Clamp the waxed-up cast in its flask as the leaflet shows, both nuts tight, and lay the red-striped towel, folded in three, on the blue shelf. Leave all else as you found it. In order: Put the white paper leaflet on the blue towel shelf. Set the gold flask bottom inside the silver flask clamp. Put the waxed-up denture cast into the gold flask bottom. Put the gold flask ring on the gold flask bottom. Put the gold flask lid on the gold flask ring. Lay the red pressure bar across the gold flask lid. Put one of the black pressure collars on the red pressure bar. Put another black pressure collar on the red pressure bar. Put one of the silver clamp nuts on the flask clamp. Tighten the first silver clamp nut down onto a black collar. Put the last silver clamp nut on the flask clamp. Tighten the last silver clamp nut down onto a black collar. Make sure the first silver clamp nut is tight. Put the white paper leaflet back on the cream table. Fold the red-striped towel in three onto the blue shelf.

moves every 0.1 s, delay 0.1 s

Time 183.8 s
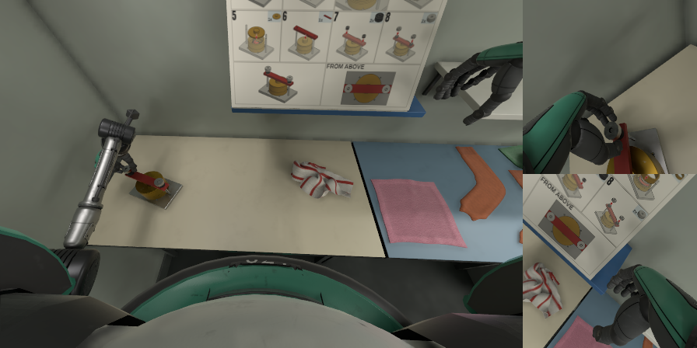C556 R601559333500600500486500599065t515507624i521586626m504586625r487587622l472589609e623561245 L385634346501600501600499505031t515476625i524431625m506431625r490460562l479462556e416592262 E502555

L501499499499473501500r500500502
Lr500500502l501500502
L500499499r500500502
Ll500499501
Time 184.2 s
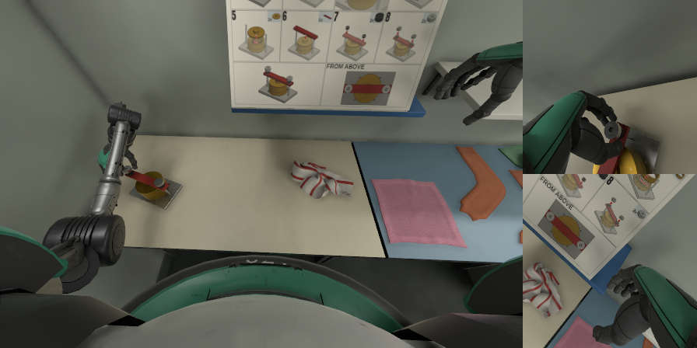C556 R601559333500600500486500599065t515507624i521586626m504586625r487587622l472589609e623561245 L385634346500600500589500546030t515476625i524431625m506431625r490460565l479462558e423589274 E502555

L500500500500501500500t500495500i499503501m500504501l500499501
L500500500500505500500t500494500i499504501
L500500500500515500500i500505500m500505500
L499499500500532500500t500499499i500502499
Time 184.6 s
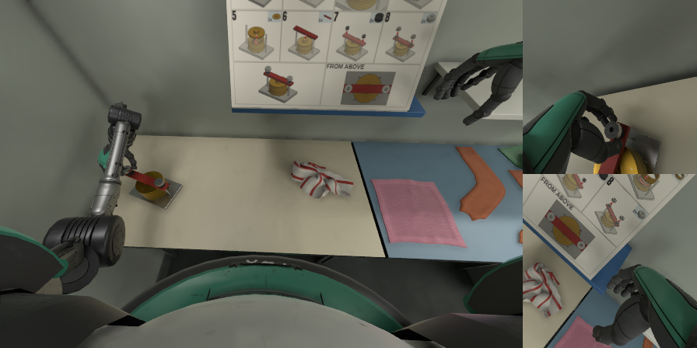C556 R601559333500600500486500599065t515507624i521586626m504586625r487587622l472589609e623561245 L385634346500600500590500544025t515473625i524433626m506433626r490460566l479461559e423589273 E502555

L499499499500547501500t500494498i500505498m500503498r500500499l500500499e473508455
L500499499500553501500t501487496i499507498m500505497r500500497l500500497
L501499500500554500500t501486496m500505498
L501499501500554499500t501485496i499509498m500505498r500500497e464487456
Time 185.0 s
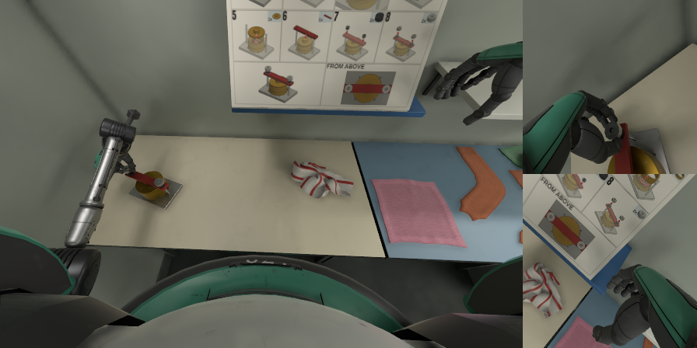C556 R601559333500600500486500599065t515507624i521586626m504586625r487587622l472589609e624561245 L385634346499600499599501486023t516472624i524434625m506435625r490460565l479461558e413592257 E502555

L501499501501554499500t501485496i498510497m500506498r500500497l501499498
L501499500501554499500t501484496m500507498l501499498
L501498500501554500500r500500497l501499498
L502499500500553499500r500500497l500500498
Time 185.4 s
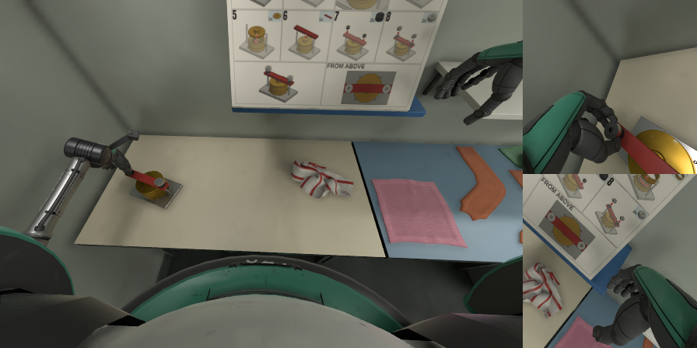C556 R601559333500600500486500599065t515507624i521586626m504586625r487587622l472589609e624561245 L385634346500600499560500420021t515471624i524434625m506435625r490460561l479460555e399584241 E502555

L502499501500551499500
L502499500500548499500m500508497r500499497l500500498
L502499500500545499500
L501499500500546499500
